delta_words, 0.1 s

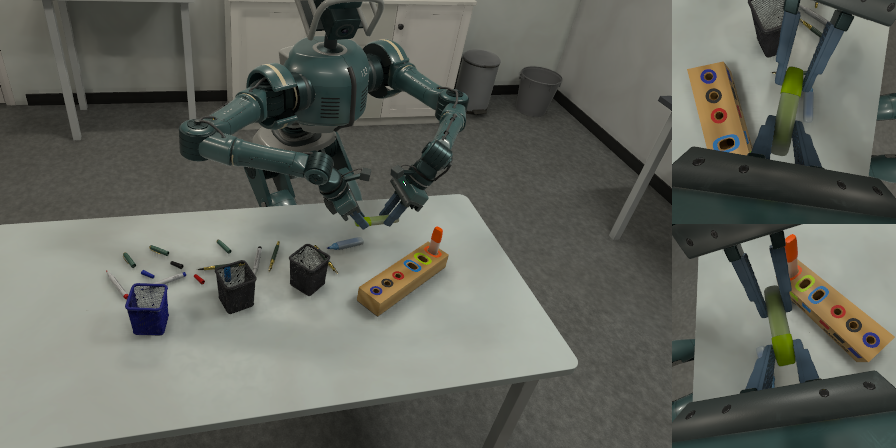R 148 899 1153, 58 80 15, 25 -1 -97, 27. L 215 900 1171, -48 87 -14, -28 0 96, 25. Base. Camera 1045, 6 62 78, 100 -9 0

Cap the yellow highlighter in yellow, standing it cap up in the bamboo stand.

R left 1 close 6 L right 2 open 13 B500500500
